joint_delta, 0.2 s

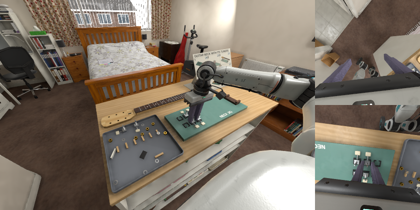R joints 84 83 -83 111 -91 91 -146, 385 -424 51, 0 0 -100, 11 99 0, 26. L joints 121 59 -103 99 -72 101 -92, 439 322 202, 0 0 -100, 74 -68 0, 128. Torso joints 365. Base. Camera 142 -47 467, 66 -42 -62, -54 -84 0

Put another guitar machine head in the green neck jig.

R501502501501501501499499 B500500500
